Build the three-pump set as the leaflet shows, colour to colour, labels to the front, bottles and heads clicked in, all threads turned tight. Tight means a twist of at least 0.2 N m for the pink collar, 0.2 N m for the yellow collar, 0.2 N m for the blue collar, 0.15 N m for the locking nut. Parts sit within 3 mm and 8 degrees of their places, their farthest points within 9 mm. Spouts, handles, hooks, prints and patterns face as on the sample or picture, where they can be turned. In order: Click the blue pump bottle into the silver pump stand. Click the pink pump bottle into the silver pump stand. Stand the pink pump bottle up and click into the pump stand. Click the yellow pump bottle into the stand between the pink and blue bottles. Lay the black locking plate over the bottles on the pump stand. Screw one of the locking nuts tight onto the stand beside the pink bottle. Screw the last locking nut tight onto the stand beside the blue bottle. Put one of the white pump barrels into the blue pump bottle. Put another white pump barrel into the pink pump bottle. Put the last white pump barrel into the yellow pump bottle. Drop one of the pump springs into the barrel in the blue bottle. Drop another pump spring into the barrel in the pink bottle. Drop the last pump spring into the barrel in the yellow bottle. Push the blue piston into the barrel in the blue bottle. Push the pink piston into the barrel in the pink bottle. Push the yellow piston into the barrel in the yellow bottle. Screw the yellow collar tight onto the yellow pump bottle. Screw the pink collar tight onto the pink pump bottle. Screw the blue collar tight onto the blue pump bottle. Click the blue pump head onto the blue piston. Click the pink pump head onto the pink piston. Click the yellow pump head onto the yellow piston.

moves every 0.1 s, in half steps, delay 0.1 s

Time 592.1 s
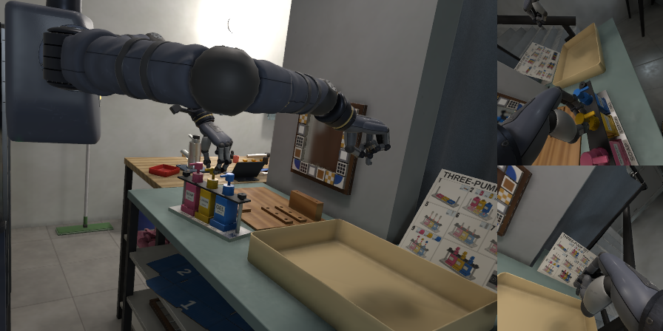C513 R576538477539590519582457538000t521544580i518547624m506544575r490540566l478539560e494502390 L484569540502600502415501553015t516468624i523439625m506437625r490457556l478458551e416486609

Lt502472489i498513495m499515493
Lt501486496i499506498m500508497
Lt500501500i500499500m501500500
Lt500501500i500498500m501498500
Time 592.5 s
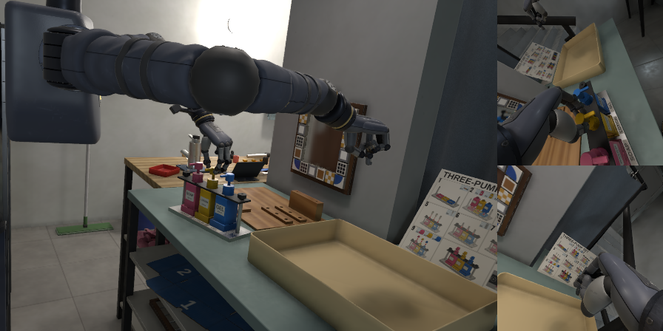C513 R576538477539590519582457538000t521544580i518547624m506544575r490540566l478539560e494502391 L484569540502600502415501553016t516469624i523439625m505437625r490457556l478458551e416486608

Lt500502500i500497500m500497500
Lt500503500i500497500m500497500
Lt500509499i500492500m500492499r500502502l500501502
Lt499508500i500492501m500493500r500501504l501502503
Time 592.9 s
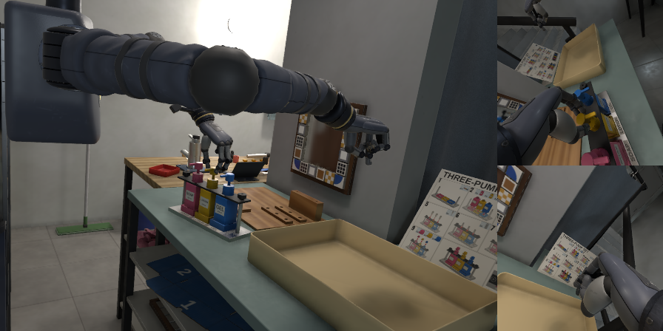C513 R576538477539590519582457538000t521544580i518547624m506544575r490540566l478539560e494502391 L484568540502600502415501553022t516472624i523436625m506433626r490457556l478458551e416486608

Li500494500r500503504l501502506
Li500497500m500499500r500501505
Lr500500504l500500503
L500494500r500500504l500500502
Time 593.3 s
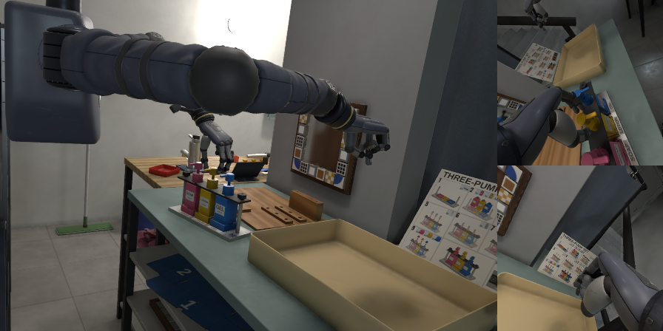C513 R576538477539590519582457538000t521544580i518547624m506544575r490540566l478539560e494502390 L484569540502600502415501553037t515480624i523428625m506426625r490459560l479460556e416486608

L500480500r500500502l500500502
L497462499r500500502
L493446499r500500502e483458498
L477434499e470452500
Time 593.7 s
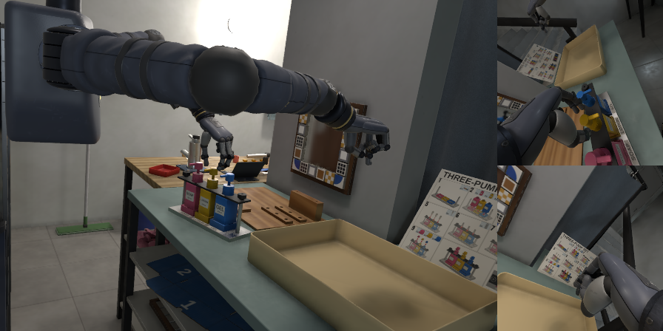C513 R576538477539590519582457538000t521544580i518547624m506544575r490540566l478539560e494502390 L483564540502600502415501553038t515480624i523427625m506427625r490459565l478461559e415483608

L453430497e452454507
L440440498
L436458499
L446474501
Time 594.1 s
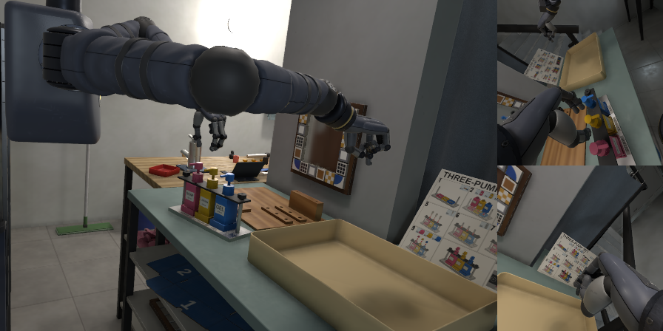C513 R576538477539590519582457538000t521544580i518547624m506544575r490540566l478539560e494502391 L475550539503600502415501553038t515480624i523427625m506427625r490460566l478460559e406474610

L462484500
L479492499
hold
L499498498
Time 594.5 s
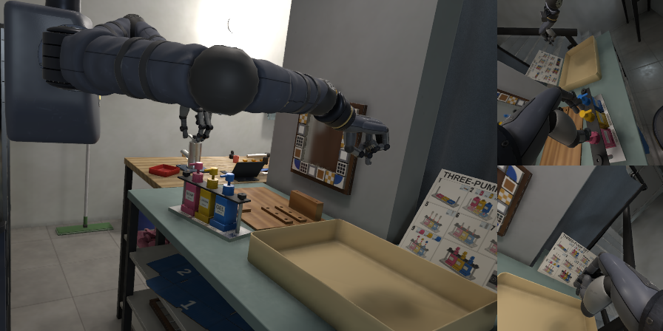C513 R576538477539590519582457538000t521544580i518547624m506544575r490540566l478539560e494502391 L466546540502600502415501553038t515480624i523427625m506427625r490460566l478460559e398473612

hold
L500500500
hold
hold
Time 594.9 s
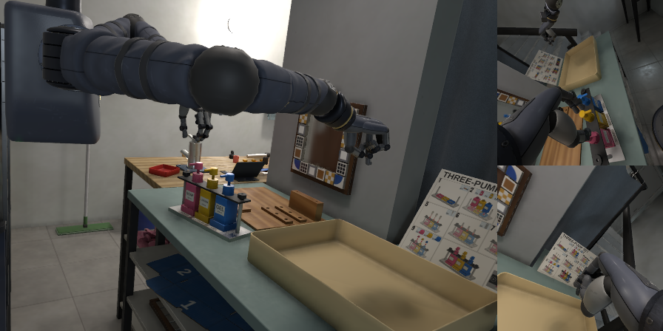C513 R576538477539590519582457538000t521544580i518547624m506544575r490540566l478539560e494502390 L466546539502600502415501553038t515480624i523427625m506427625r490460566l478460559e398473612

hold
hold
hold
hold
